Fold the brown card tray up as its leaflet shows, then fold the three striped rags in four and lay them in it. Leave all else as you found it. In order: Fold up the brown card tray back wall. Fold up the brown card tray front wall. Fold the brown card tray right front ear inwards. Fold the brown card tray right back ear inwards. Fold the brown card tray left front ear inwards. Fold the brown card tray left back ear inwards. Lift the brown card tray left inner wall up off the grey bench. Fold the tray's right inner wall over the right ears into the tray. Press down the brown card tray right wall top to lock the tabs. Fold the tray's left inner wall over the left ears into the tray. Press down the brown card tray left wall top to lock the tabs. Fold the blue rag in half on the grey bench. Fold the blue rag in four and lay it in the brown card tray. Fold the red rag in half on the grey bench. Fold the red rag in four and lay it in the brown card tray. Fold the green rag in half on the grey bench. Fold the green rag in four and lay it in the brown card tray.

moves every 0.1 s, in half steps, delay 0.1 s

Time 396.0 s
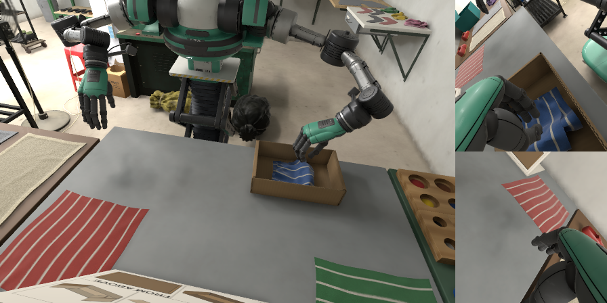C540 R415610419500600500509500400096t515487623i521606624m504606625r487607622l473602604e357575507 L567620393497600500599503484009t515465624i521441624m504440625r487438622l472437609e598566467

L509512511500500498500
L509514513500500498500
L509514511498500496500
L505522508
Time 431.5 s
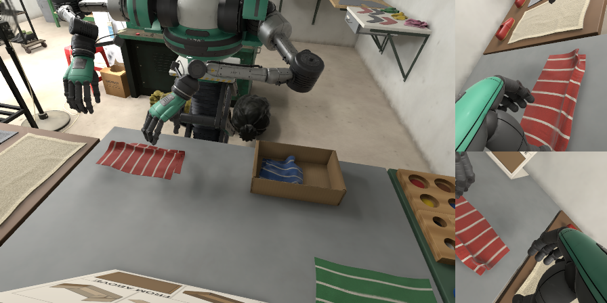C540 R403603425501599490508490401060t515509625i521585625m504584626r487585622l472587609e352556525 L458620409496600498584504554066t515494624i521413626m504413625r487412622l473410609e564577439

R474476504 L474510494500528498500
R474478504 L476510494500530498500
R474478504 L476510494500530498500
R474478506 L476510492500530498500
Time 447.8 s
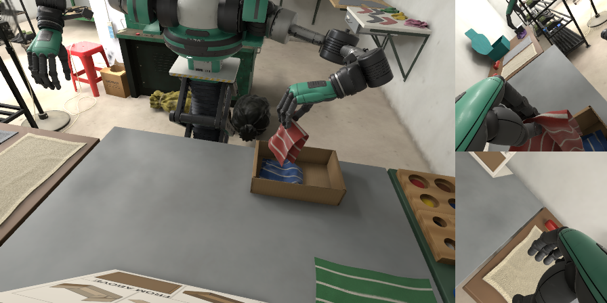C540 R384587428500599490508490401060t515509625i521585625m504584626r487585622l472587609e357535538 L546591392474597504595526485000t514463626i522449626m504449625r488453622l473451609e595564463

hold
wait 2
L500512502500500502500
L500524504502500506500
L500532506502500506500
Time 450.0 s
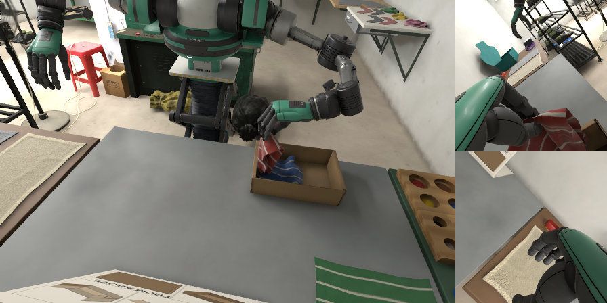C540 R384587428500599490508490401060t515509625i521585625m504584626r487585622l472587609e357535538 L535604395459591506590541486000t514463626i522449626m504449625r488453622l473451609e596569465

hold
hold
hold
hold
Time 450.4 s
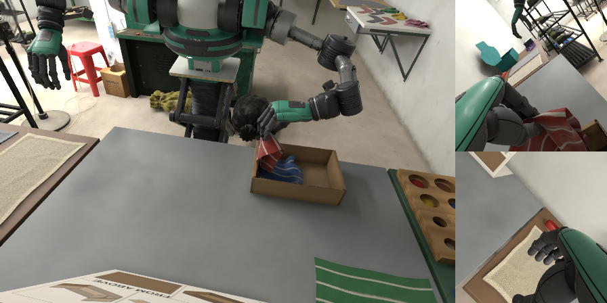C540 R384587428500599490508490401060t515509625i521585625m504584626r487585622l472587609e357535538 L535604395459591506590541486000t514463626i522449626m504449625r488453622l473451609e596569465

hold
hold
hold
hold
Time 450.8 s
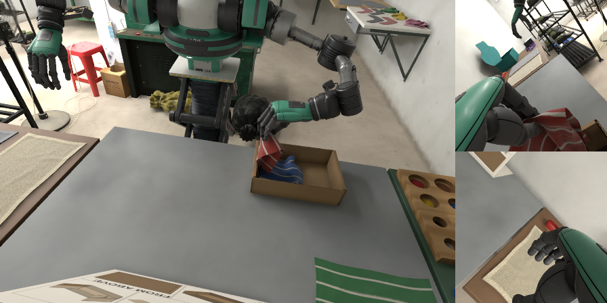C540 R384587428500599490508490401060t515509625i521585625m504584626r487585622l472587609e357535538 L535604395459591506590541486000t514463626i522449626m504449625r488453622l473451609e596569465

hold
hold
hold
hold
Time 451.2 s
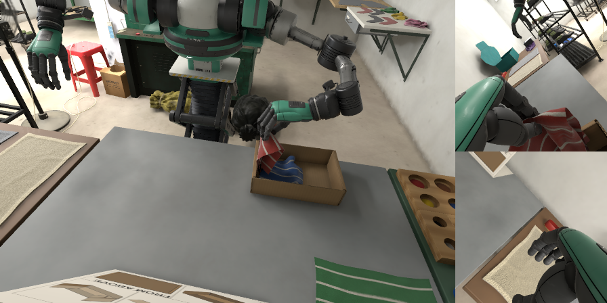C540 R384587428500599490508490401060t515509625i521585625m504584626r487585622l472587609e357535538 L535604395459591506590541486000t514463626i522449626m504449625r488453622l473451609e596569465

hold
hold
hold
hold
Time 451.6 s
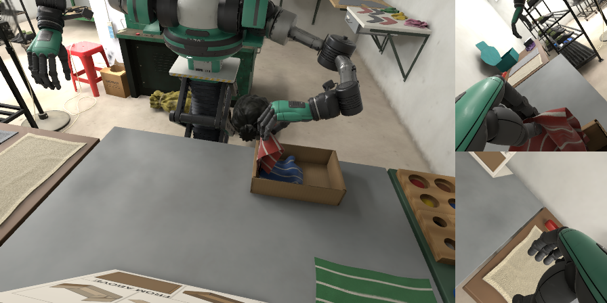C540 R384587428500599490508490401060t515509625i521585625m504584626r487585622l472587609e357535538 L535604395459591506590541486000t514462626i522449626m504449625r488453622l473451609e596569465

L504506500
L508514499
L510518499
L510516499
L518514497
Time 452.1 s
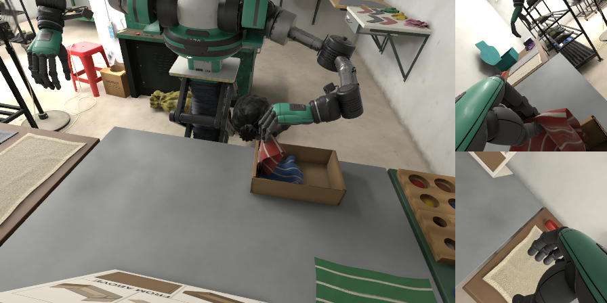C540 R384587428500599490508490401060t515509625i521585625m504584626r487585622l472587609e357535538 L536607395459591506590541486000t514462626i522449626m504449625r488453622l473451609e596570465

L524512496
L530510494
L530510496
L530512496
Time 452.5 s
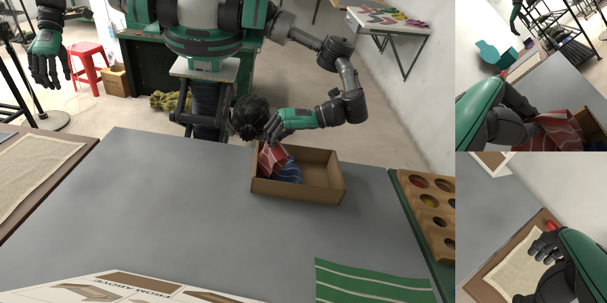C540 R384587428500599490508490401060t515509625i521585625m504584626r487585622l472587609e357535538 L541609394459591506590541486000t514462626i522449626m504449625r488453622l473451609e596571465

L526512496
L526512496
L526512496
L526512496e498496494
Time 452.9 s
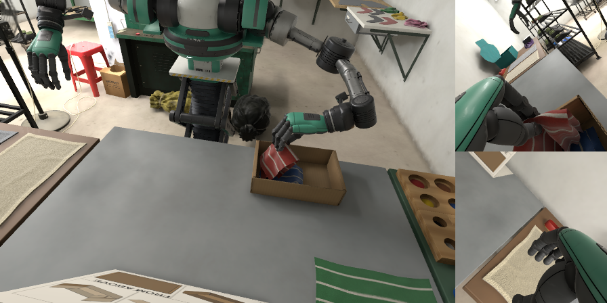C540 R384587428500599490508490401060t515509625i521585625m504584626r487585622l472587609e357535538 L547612393459591506590541486000t514462626i522449626m504449625r488453622l473451609e595571465

L526512496
L524514496500500498500
L522516495
L520516495500500498500
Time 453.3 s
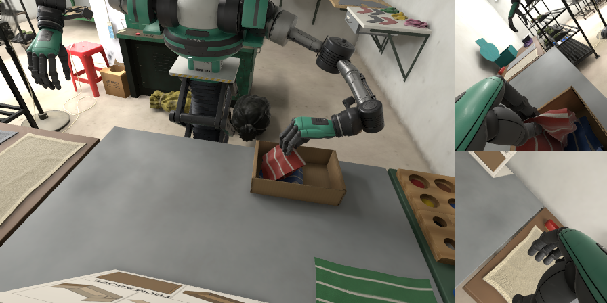C540 R384587428500599490508490401060t515509625i521585625m504584626r487585622l472587609e357535538 L551614392460591506590541486000t514462626i522449626m504449625r488453622l473451609e595571464

L520516495500500498500
L520516497
L518516497500500498500
L512510499
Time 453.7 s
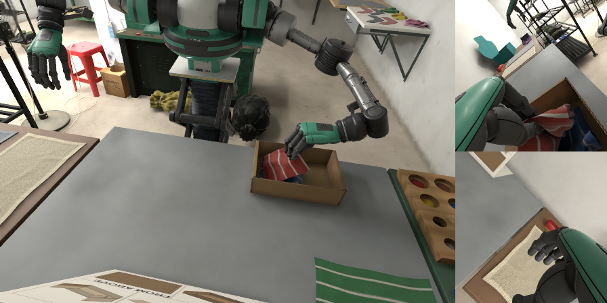C540 R384587428500599490508490401060t515509625i521585625m504584626r487585622l472587609e357535538 L556618392461592506591540486000t514462626i522449626m504449625r488453622l473451609e593572462

hold
hold
hold
L506506498
L512514497
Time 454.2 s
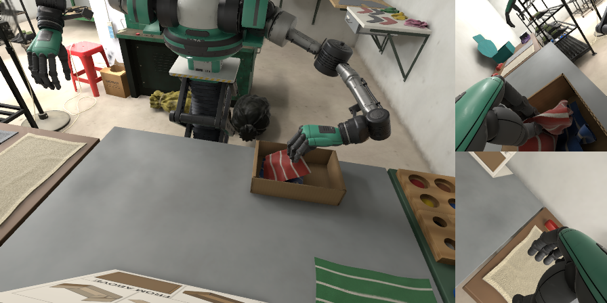C540 R384587428500599490508490401060t515509625i521585625m504584626r487585622l472587609e357535538 L557619391461592506591539486000t514462626i522449626m504449625r488453622l473451609e593573462

L514518497
L514516499
L514516499
L514516497
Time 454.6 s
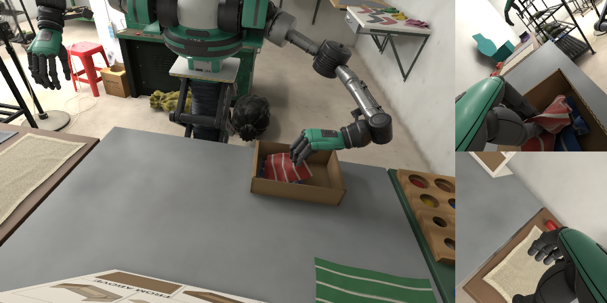C540 R384587428500599490508490401060t515509625i521585625m504584626r487585622l472587609e357535538 L560622391461592506591539486000t514462626i522449626m504449625r488453622l473451609e592574461

L512516497
L510516499500500498500
L508516499
L508516499500500498500
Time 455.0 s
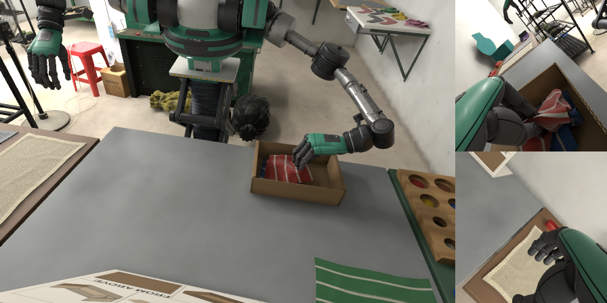C540 R384587428500599490508490401060t515509625i521585625m504584626r487585622l472587609e357535538 L562626390462592506591539486000t514462626i522449626m504449625r488453622l473451609e590575459

L508514499498500498500
L508514499
L506510498
hold
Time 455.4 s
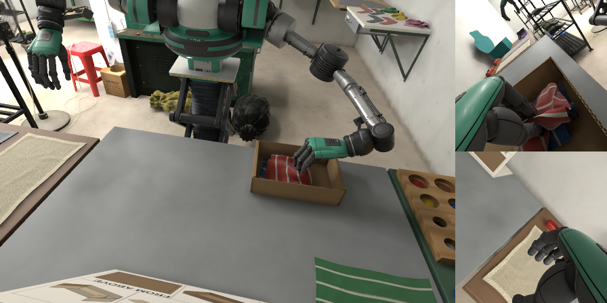C540 R384587428500599490508490401060t515509625i521585625m504584626r487585622l472587609e357535538 L564629390463593506591538486000t514462626i522449626m504449625r488453622l473451609e589576458

hold
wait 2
L502498500t502481493i499509496m500504498l499499500
L504498500500500498500t501493497i499498500m500494501r499491501l497491502
L504498500t501514500i500479502m500477502r498474502l497474502
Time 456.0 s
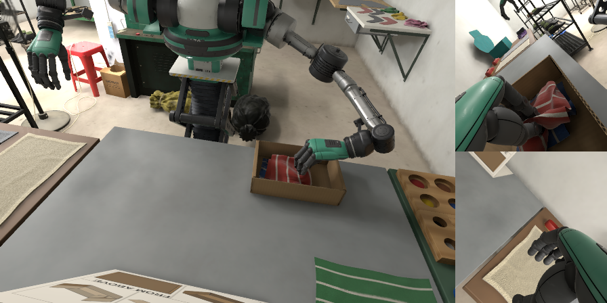C540 R384587428500599490508490401060t515509625i521585625m504584626r487585622l472587609e357535538 L565629390463593506592538486000t514462626i522449626m504449625r488453622l472450609e589576458

L504498500500500498500t501528499i500466501m500473501r498465501l499469501
L504498500t501529499i500472499m500474499r500476499l502474499
L506498498500500498500t500519499i499484498r502490498l502486498
L506498498t500507499i499495498r502494498l502493498
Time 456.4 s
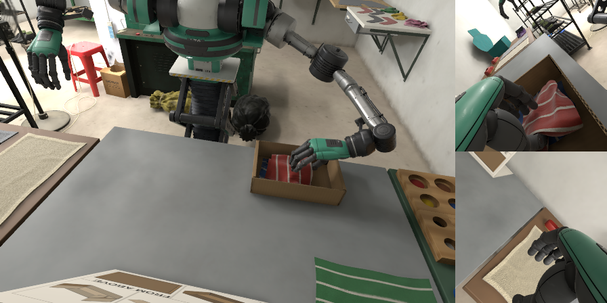C540 R384587428500599490508490401060t515509625i521585625m504584626r487585622l472587609e357535538 L565629390464593506592537486053t515487625i521419627m504420626r486420623l471418611e589576458

L506496498500500498500
L508496501498500498500m500499500
L508494501498500496500
L508496499
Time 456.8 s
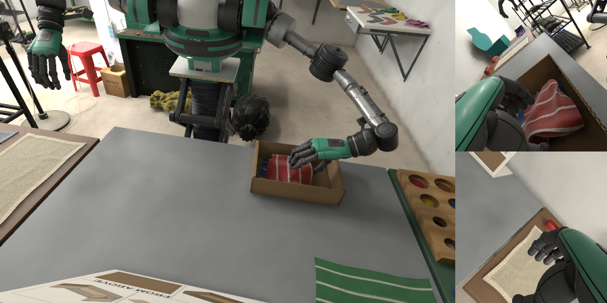C540 R384587428500599490508490401060t515509625i521585625m504584626r487585622l472587609e357535538 L567628390465594505592535485060t515491624i521416625m504416625r488415621l472413609e589575458

L508496499500500498500
L508496499500500498500
L506492498
L506488498500498496500
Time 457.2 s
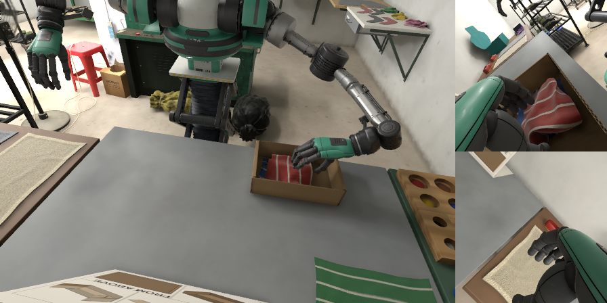C540 R384587428500599490508490401060t515509625i521585625m504584626r487585622l472587609e357535538 L569628389467594505593533485060t515491624i521416625m504416625r488415621l472413609e589574458

L504482500500496496500
L504478500498494496500
L506478500498494498500
L506480500500496498500
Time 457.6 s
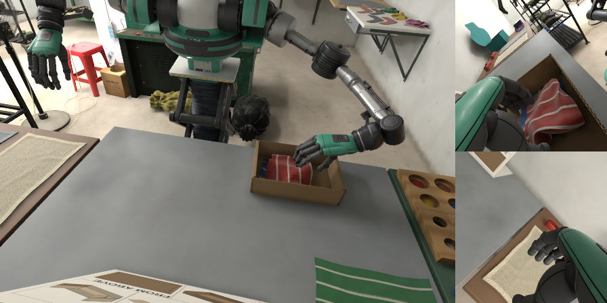C540 R384587428500599490508490401060t515509625i521585625m504584626r487585622l472587609e357535538 L570624389469595504594531488060t515491624i521416625m504416625r488415621l472413609e592573460

L504478500500494496500
L500468498500488496500
L500460496500482496500
L500454494500478496500
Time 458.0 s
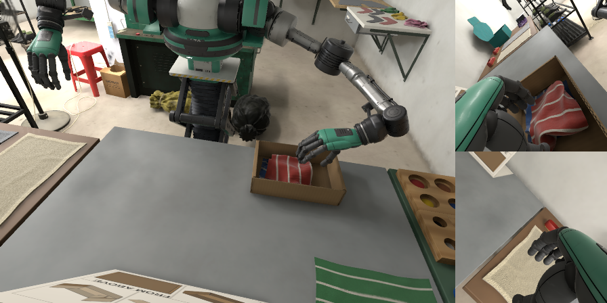C540 R384587428500599490508490401060t515509625i521585625m504584626r487585622l472587609e357535538 L570619389472596502596528494060t515491624i521416625m504416625r488415621l472413609e595570464

L500454494500476496500
L498454494500476496500
L498456494500478496500
L500470496500486498500
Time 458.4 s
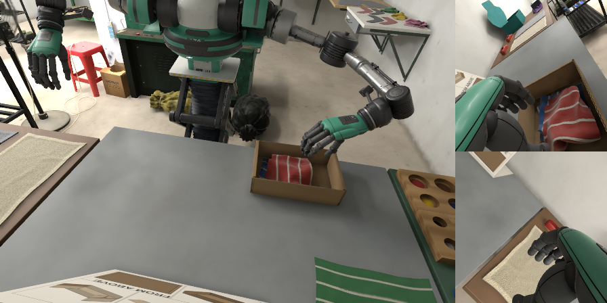C540 R384587428500599490508490401060t515509625i521585625m504584626r487585622l472587609e357535538 L570610387475597498596525510060t515491624i521416625m504416625r488415621l472413609e599565469

hold
hold
hold
hold
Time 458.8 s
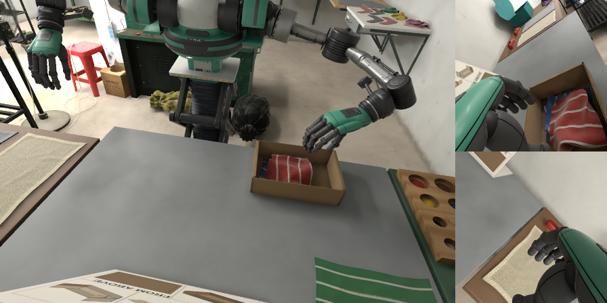C540 R384587428500599490508490401060t515509625i521585625m504584626r487585622l472587609e357535538 L571607387476597497596525514060t515491624i521416625m504416625r488415621l472413609e600565470

L498500500
hold
L498500500 B500501500
L498500502
L496500502 B500502500
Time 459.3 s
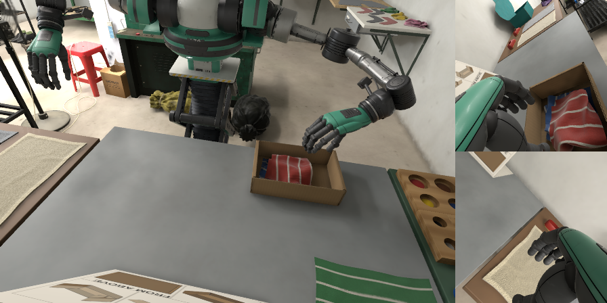C540 R385587428501599490508490401060t515509625i521585625m504584626r487585622l472587609e357535538 L570607386475597497596525514060t515491624i521416625m504416625r488415621l472413609e600565470

L496500502 B500503500
L494498502 B500503500
L496498502 B501503500
L494498504 B501504500
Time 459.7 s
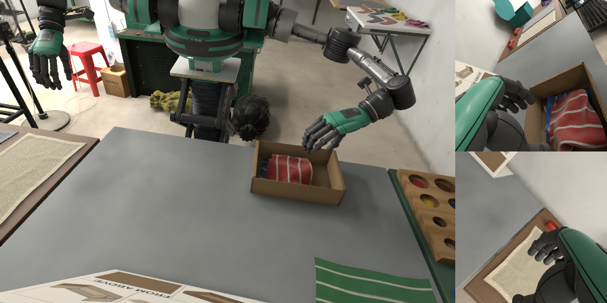C540 R386587428500599490508490401060t515509625i521585625m504584626r487585622l472587609e358535538 L570607387475597497596525514060t515491624i521416625m504416625r488415621l472413609e601564470

L490500503 B501505500
L490500501e504488506 B500505500
L492500503e504490504 B500506500
L490498503 B500507500
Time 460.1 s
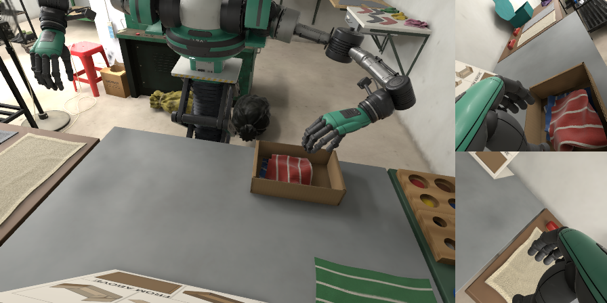C540 R388587427500599490508490401060t515509625i521585625m504584626r487585622l472587609e360535537 L570607386476597497596525514060t515491624i521416625m504416625r488415621l472413609e604563470

L486500505 B501507500
L486500503 B501507500
L484500503 B501508500
L484500505 B500508500
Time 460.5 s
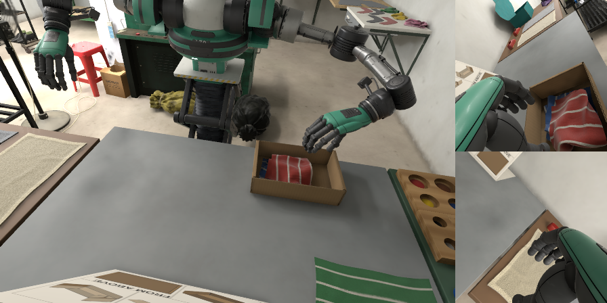C540 R390587426500599490508490401060t515509625i521585625m504584626r487585622l472587609e363535537 L570607386476597497596525514060t515491624i521416625m504416625r488415621l472413609e607563470

L486498505 B501509500
L484498507 B501509500
L482500505 B501510500
L480502505 B500510500
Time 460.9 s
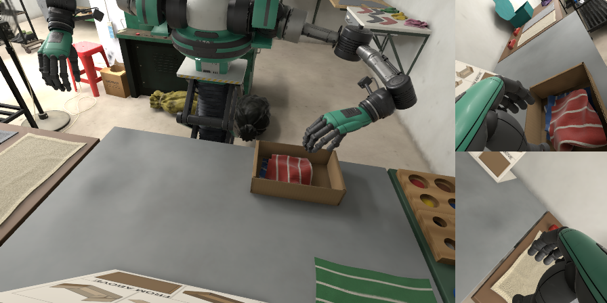C540 R393587426500599490508490401060t515509625i521585625m504584626r487585622l472587609e366535536 L571607387476597497596525514060t515491624i521416625m504416625r488415621l472413609e610562470

L480498505 B501511500
L478498507 B501511500
L478500507 B501512500
L478500507 B501512500
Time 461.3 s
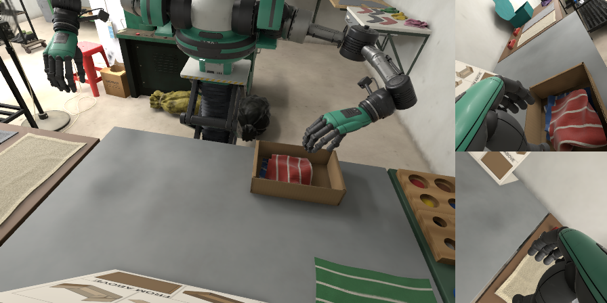C540 R398587425500599490508490401060t515509625i521585625m504584626r487585622l472587609e370535535 L570607386476597497596525514060t515491624i521416625m504416625r488415621l472413609e615562470

L478498507 B501513500
L476500506 B501513500
L473500508 B501513500
L475500508 B501513500
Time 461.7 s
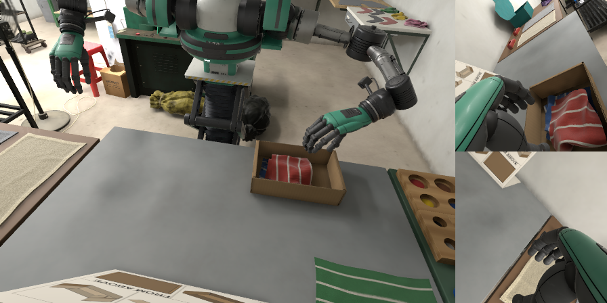C540 R403587423500599490508490401060t515509625i521585625m504584626r487585622l472587609e376535533 L571607387476597497596525514060t515491624i521416625m504416625r488415621l472413609e621562469

L474500506 B501514500
L472500506 B502515500
L471498508 B502515500
L471498508 B501515500
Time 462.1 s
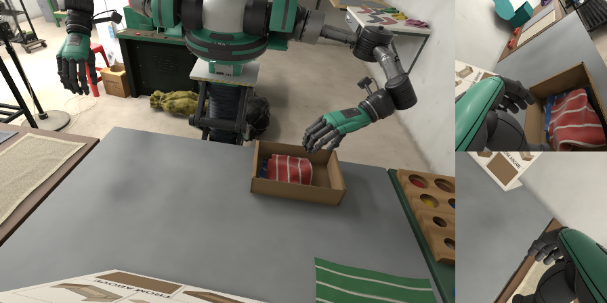C540 R409587422500599490508490401060t515509625i521585625m504584626r487585622l472587609e382535532 L571607387476597497596525514060t515491624i521416625m504416625r488415621l472413609e627562468

L469500508 B501516500
L469498510 B501516500
L469500510 B502516500
L469500508 B501516501
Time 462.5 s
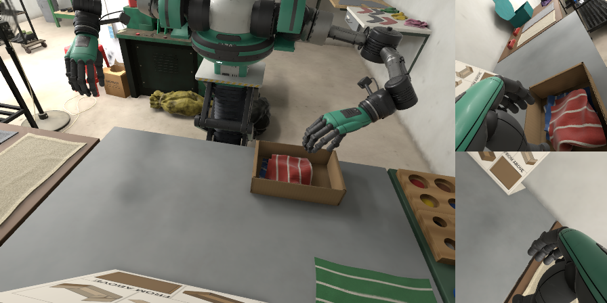C540 R414587420500599490508490401060t515509625i521585625m504584626r487585622l472587609e387535530 L571607387476597497596525514060t515491624i521416625m504416625r488415621l472413609e632562467

L467500508 B502517501
L467500508 B501517500
L467500510 B502517499
L467500510 B501518500
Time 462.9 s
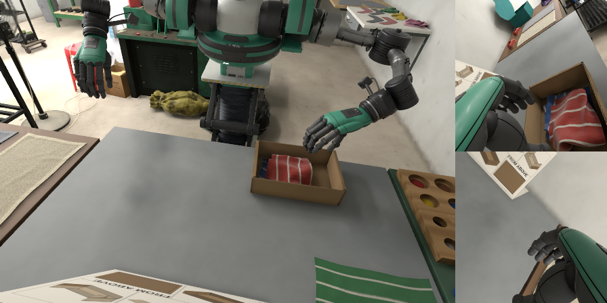C540 R422587418500599490508490401060t515509625i521585625m504584626r487585622l472587609e395535528 L571607386476597497596525514060t515491624i521416625m504416625r488415621l472413609e640562464

L467498510 B502518500
L467500508 B501518500
L467500510 B502518500
L463500510 B501518501
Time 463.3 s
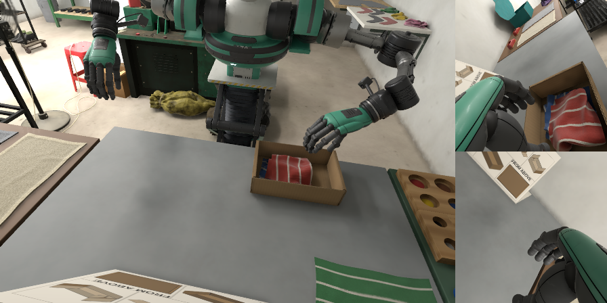C540 R428587417500599490508490401060t515509625i521585625m504584626r487585622l472587609e400535527 L571607386475597497596525514060t515491624i521416625m504416625r488415621l472413609e644563462

L465498510 B502518500
L463498510 B501518500
L465498510 B502519500
L463500510 B502519500
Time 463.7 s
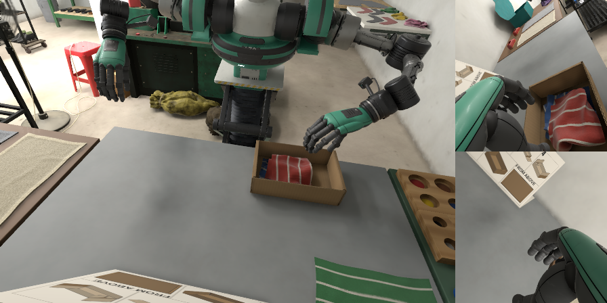C540 R436587415500599490508490401060t515509625i521585625m504584626r487585622l472587609e409535524 L571607387475597497596525514060t515491624i521416625m504416625r488415621l472413609e652565458

L465500510 B502519500
L463500510 B501519500
L463498510e495500490 B501519500
L463498512 B502519500
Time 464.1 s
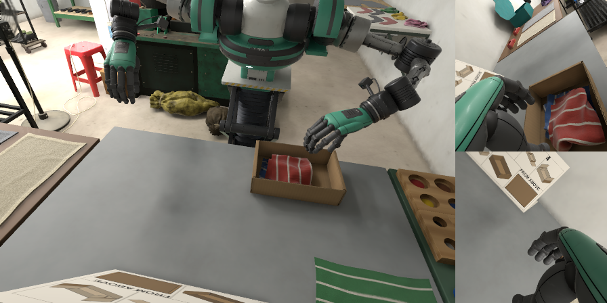C540 R443587413500599490508490401060t515509625i521585625m504584626r487585622l472587609e417535523 L571607387476597497596525514060t515491624i521416625m504416625r488415621l472413609e659566454

L465498510 B502519500
L465502510500500498500 B502519500
L463500510 B501519500
L463498510 B502519500
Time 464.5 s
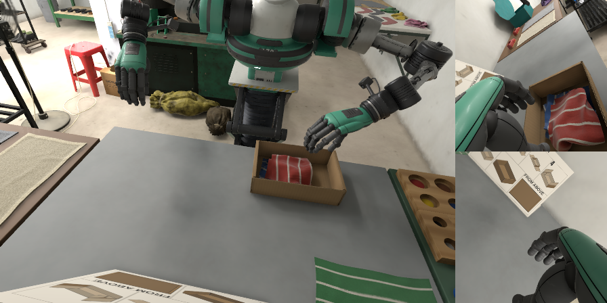C540 R451587411500599490508490401060t515509625i521585625m504584626r487585622l472587609e424535521 L571607387476597497596524514060t515491624i521416625m504416625r488415621l472413609e664567449

L463498510 B502519500
L465500510 B502519500
L465502510 B501519501
L465500510 B501519500
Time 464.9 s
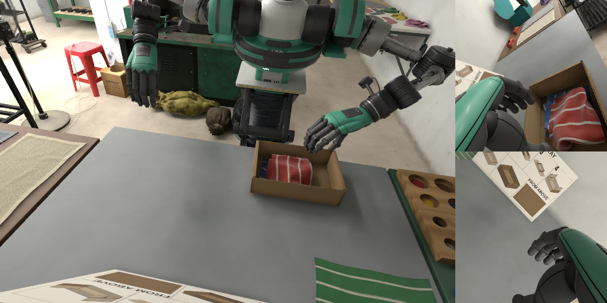C540 R458587409500599490508490401060t515509625i521585625m504584626r487585622l472587609e432535518 L572607386476597497596524514060t515491624i521416625m504416625r488415621l472413609e669569444

L465498512 B502519500
L463498510 B502519500
L463498508 B502518500
L465500508 B501518500
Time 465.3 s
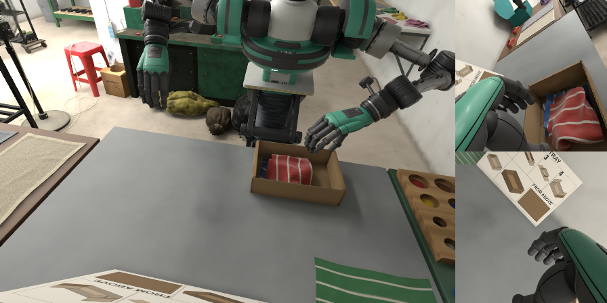C540 R466587407500599490508490401060t515509625i521585625m504584626r487585622l472587609e439535517 L572607387476597497596524514060t515491624i521416625m504416625r488415621l472413609e674571438

L465500510 B501518500
L467500512 B501518500
L467498510 B502518500
L467498508 B502517500
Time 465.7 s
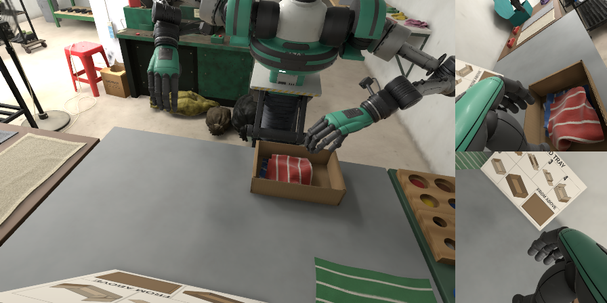C540 R472587405500599490508490401060t515509625i521585625m504584626r487585622l472587609e444535515 L572607387476597497596524514060t515491624i521416625m504416625r488415621l472413609e677573435

L467500508e485500483 B502517500
L467500510 B501517500
L467498510 B501517500
L469498508500498502500 B501516500
